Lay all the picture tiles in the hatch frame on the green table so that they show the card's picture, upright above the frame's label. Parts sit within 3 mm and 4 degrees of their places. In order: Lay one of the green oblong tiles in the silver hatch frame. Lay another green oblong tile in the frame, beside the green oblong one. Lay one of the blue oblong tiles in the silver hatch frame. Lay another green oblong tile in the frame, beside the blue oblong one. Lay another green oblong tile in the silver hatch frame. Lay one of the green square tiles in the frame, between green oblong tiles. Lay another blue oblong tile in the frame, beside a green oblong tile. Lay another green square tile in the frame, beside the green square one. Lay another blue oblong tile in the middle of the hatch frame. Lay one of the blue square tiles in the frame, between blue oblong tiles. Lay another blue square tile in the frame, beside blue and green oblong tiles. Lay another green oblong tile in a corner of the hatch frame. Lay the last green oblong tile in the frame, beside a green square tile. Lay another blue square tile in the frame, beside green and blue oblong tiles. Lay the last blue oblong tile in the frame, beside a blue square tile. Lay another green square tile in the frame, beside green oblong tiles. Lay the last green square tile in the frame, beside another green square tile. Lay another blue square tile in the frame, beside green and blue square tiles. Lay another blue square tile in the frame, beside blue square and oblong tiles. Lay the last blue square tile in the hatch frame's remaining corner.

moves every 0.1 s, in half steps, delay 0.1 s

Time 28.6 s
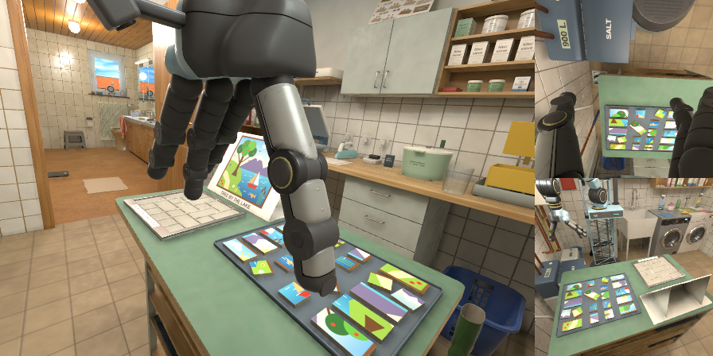C515 R494521302500600500437500577152t500407676i530623658m500590678r470623658e410374270

B491500500
B490500500
B489500500
B489500500
B490500500
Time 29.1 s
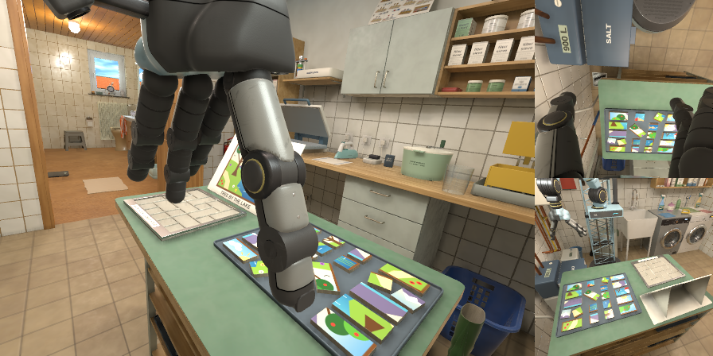C515 R489521299500600500437500577152t500407676i530623658m500590678r470623658e406374267

B491500500
B491500500
B491500500
B492500500
B493500500
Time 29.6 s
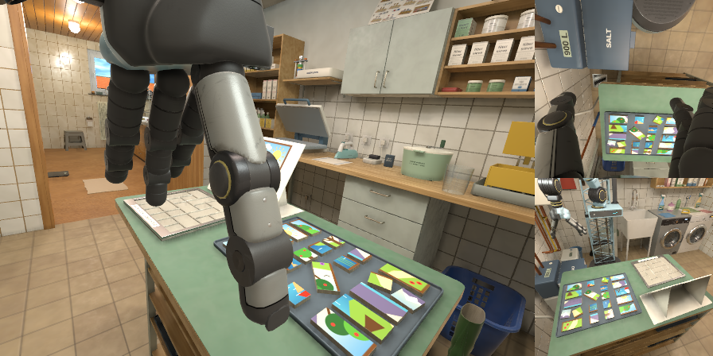C515 R486521296500600500437500577152t500407676i530623658m500590678r470623658e402374264

B495500500
B496500500
hold
hold
hold
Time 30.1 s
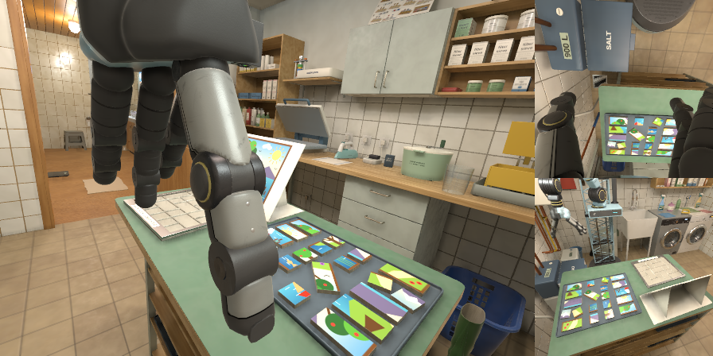C515 R484521295500600500437500577152t500407676i530623658m500590678r470623658e401374263

hold
hold
hold
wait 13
B500500506
B500500516
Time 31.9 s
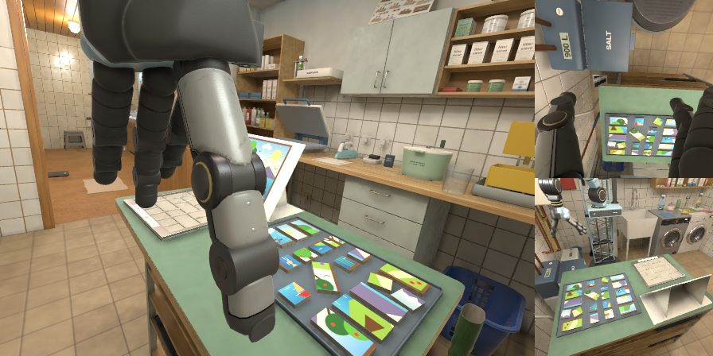C515 R485521295500600500437500577152t500407676i530623658m500590678r470623658e401374263

B500500529
R497500503 B500500540
B500500549
R496500501 B500500557
R496500501 B500500565
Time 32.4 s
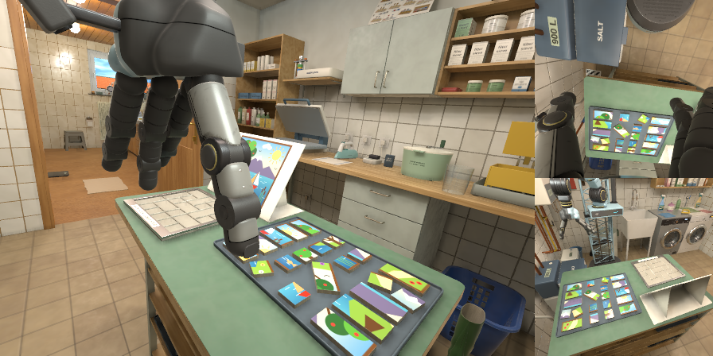C515 R478521316500600500427500568152t500407676i530623658m500590678r470623658e400374274

B500500570
B500500573
B500500573
B500500572
B500500569
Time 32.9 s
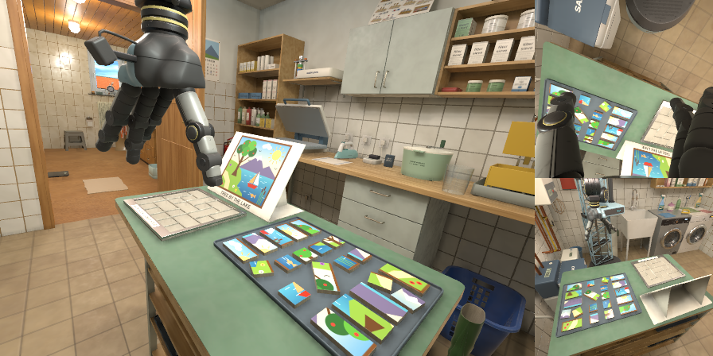C515 R458521354500600500411500546152t500407676i530623658m500590678r470623658e393374293

B500500565
B500500558
B500500549
B500500539
R499500496 B500500528
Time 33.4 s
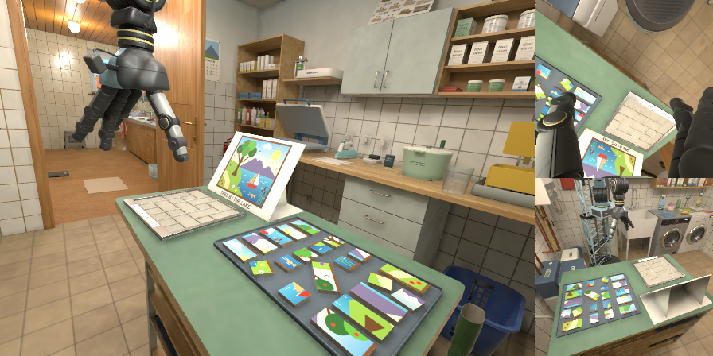C515 R435521380500600500403500526152t500407676i530623658m500590678r470623658e385374306

B500500516
R501502496 B502501504
R501502496 B509500495
B520500486
B531500479
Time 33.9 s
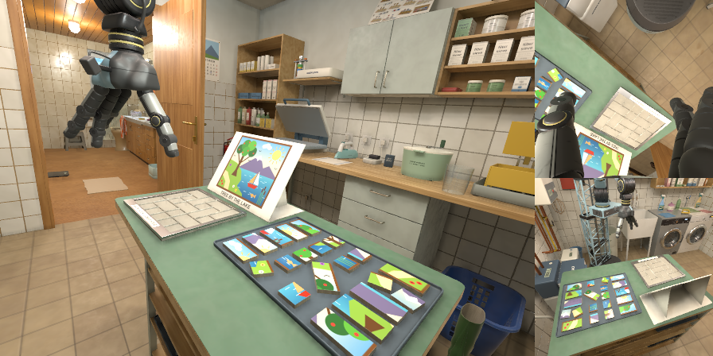C515 R432521385500600500403500523152t500407676i530623658m500590678r470623658e386374310

R497502505 B542499473
B551499466
B558498463
R490502508 B563498460
B566498459
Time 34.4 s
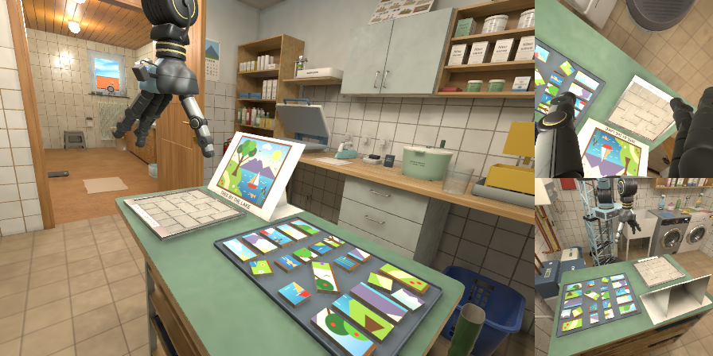C515 R454521396500600500406500534152t500407676i530623658m500590678r470623658e399374331

B566498459
B564498460
B560498462
B554498466
B545498472
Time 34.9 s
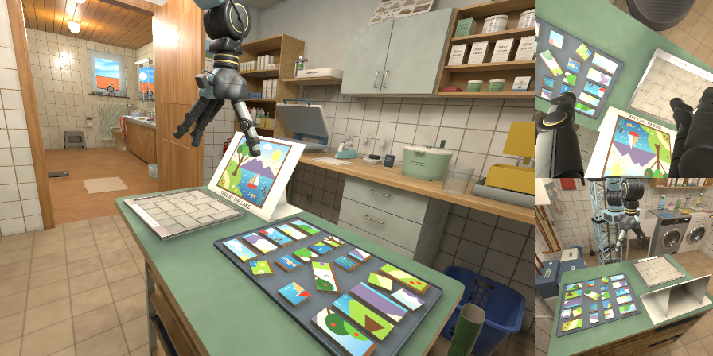C515 R483522409499600500412499548152t500407676i530623658m500590678r470623658e420375351

B535499479
B524499487
R503500495 B512500493
hold
hold
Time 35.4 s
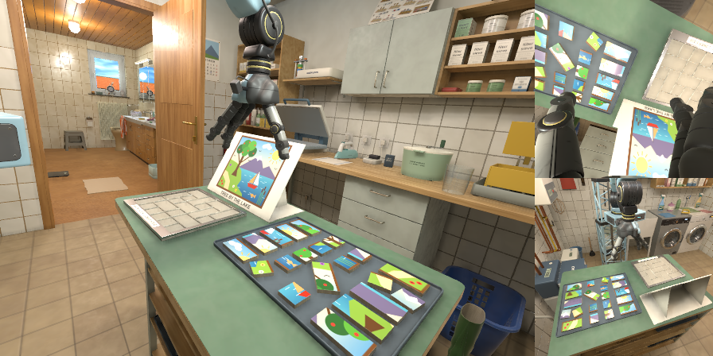C515 R494522414500600500415500553152t500407676i530623658m500590678r470623658e427375358

hold
hold
hold
hold
hold
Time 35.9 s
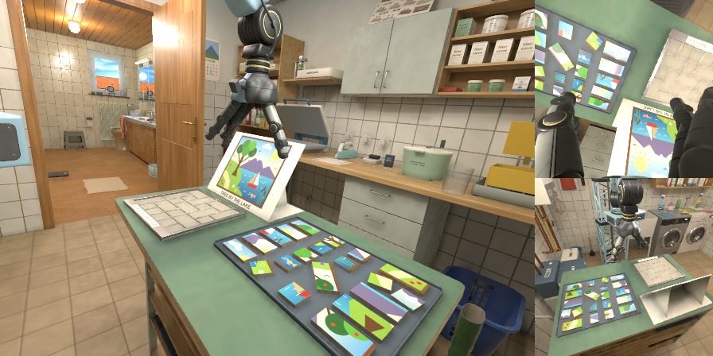C515 R493521414500600500415500553152t500407676i530623658m500590678r470623658e427375358

R505500503500498500500t500501500
R511498506500494500500t500504500m500496500
R521500510500490500500t500507500m500493500
R527500513500486500500t500510500m500490500
R530502514500484500500t500511500m500490500
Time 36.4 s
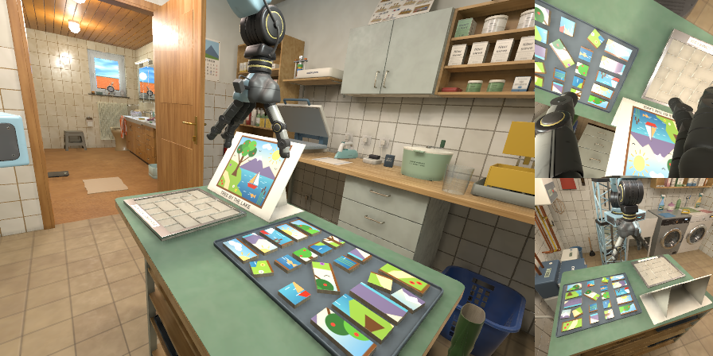C515 R496521415500600500412500548148t500413676i530623658m500585679r470623658e430377358

R528504515500486500500t500510500m500489500
R530506514500486500500t500508499m500489499
R530506514500486500500t500506499m500490499
R527508513500484500500t500506499m500490499
R527510513500484498500t500506500m500490500
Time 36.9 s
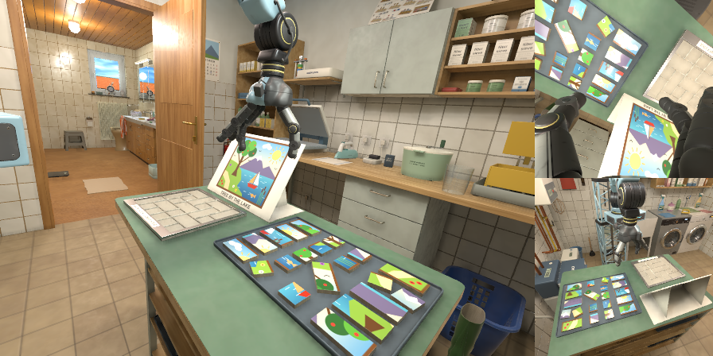C515 R504523419499600500406499535119t500426676i530623658m500568678r470623658e437382359

R527512513500486498500t500507500m500489500
R528512515502486500500t500508500m500488501
R528512515502486500500t500509500m500488500
R527512511500484500500t500509500m500488500
R525514511500484500500t500509500m500488500
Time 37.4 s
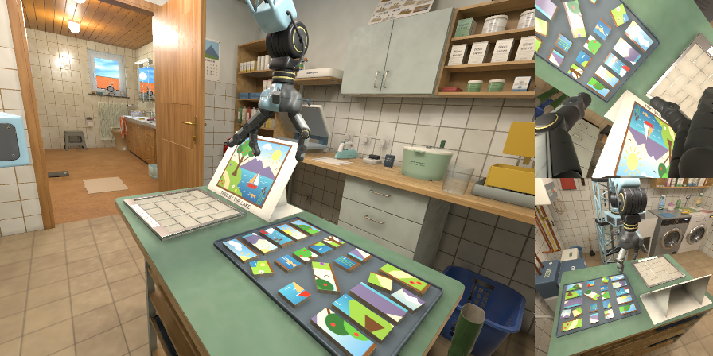C515 R511526423500600500402500521093t500435676i530623658m500551678r470623658e444388360

R525516511500486498500t500509500m500488500
R525518511500486498500t500509500m500488500
R523518513500486500500t500509500m500488500
R523520513502484500500t500509500m500488500
R523520512502484500500t500510500m500495500
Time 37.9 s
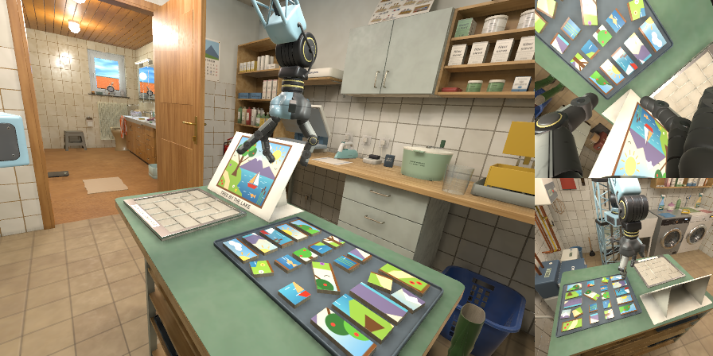C515 R518531426499600500400499507064t500447676i530623658m500534678r470623658e451394361

R522520510500486500500t500512500m500495500
R521522510500486498500t500512500m500497500
R521524510500486498500t500512500
R519522510500486500500t500512500
R521524510500484500500t500502499i500501499m500497499r500501499
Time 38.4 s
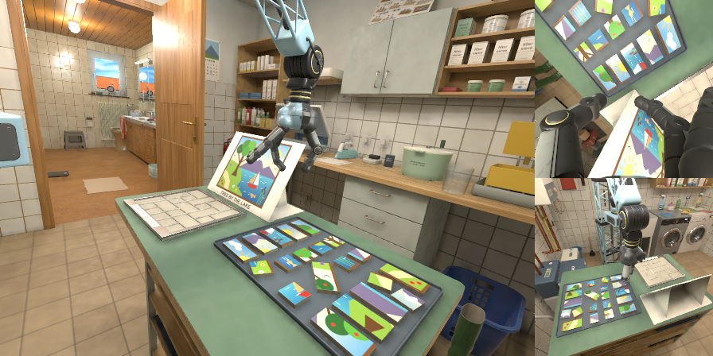C515 R524536429500600500400500493042t500462676i530623658m500527678r470623658e457401363

R518526508502484500500t500503499i500499501m500493498r500499501
R516526509502486498500t500502500i500501499m500500501r500501499
R516526507500486498500t500505500i500502498m500502501r500502498
R516526509500484500500
R516528509500484500500t500501500i500502498m500499499r500502498
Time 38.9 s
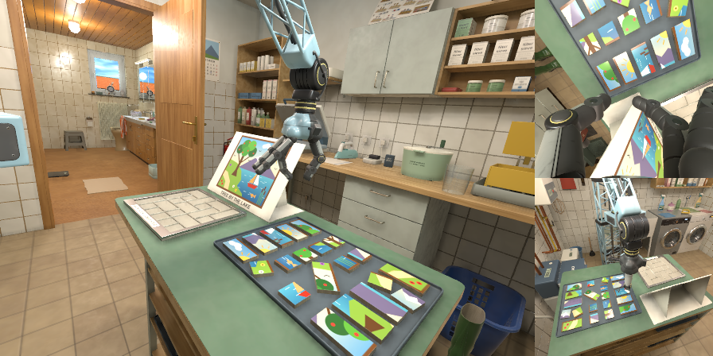C515 R529544431500600500402500478034t500468676i530623659m500526678r470623659e463408364

R513528505500486500500t500502500i500503497m500501500r500503497
R512528508502486500500
R514528507502486498500
R513530505500486498500
R511528506500484500500
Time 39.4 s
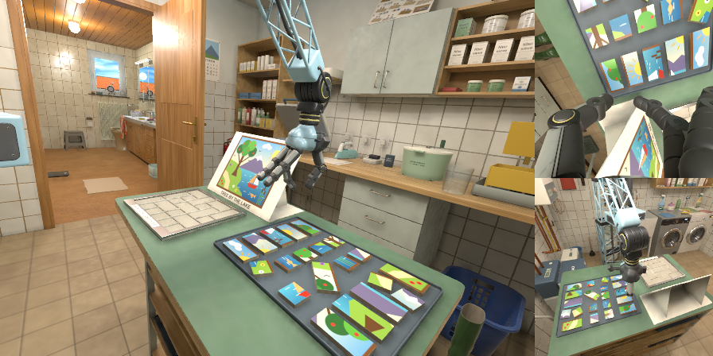C515 R533551433500600500406500465033t500471676i530622659m500527678r470622659e468416365

R509530504500484500500
R509530502500486500500
R509530504500486500500
R509530506502484498500
R507532505502484498500
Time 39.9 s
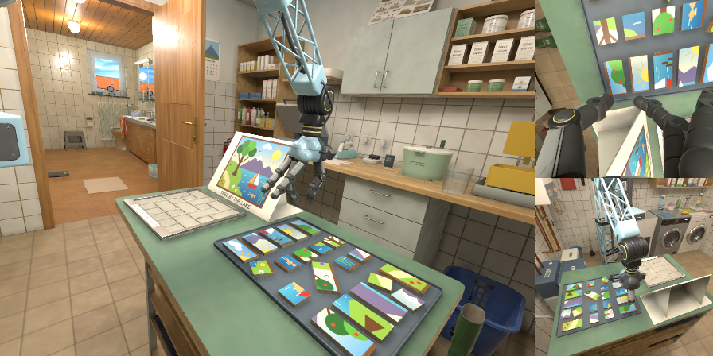C515 R536559434500600500412499452033t500471676i530622659m500527678r470622659e472423365

R507532503500486500500
R507530505500486500500
R505528503500486500500
R502522502500488500500
R502516502500492500500
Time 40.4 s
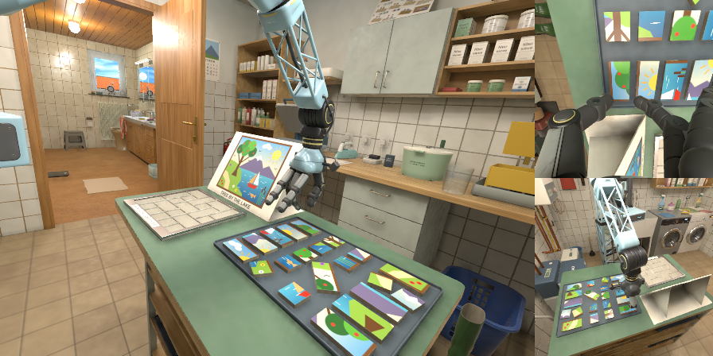C515 R537568435500600500420499440033t500471676i530622659m500527678r470622659e476430366

R502510502
R502504500
R500500500
hold
hold
R502522502502498498500
